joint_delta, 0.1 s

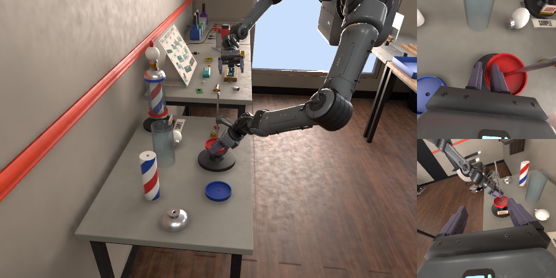R joints 78 57 -118 98 -4 45 -123, 438 -123 330, -8 95 -31, 99 6 -9, 90. L joints 23 46 -72 94 4 -33 -115, 489 192 99, 65 -21 -73, -27 -96 4, 22. Torso joints 569. Base. Camera 402 1251 822, 9 -84 -54, -99 -11 0

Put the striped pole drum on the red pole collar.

L501503501505498497501500
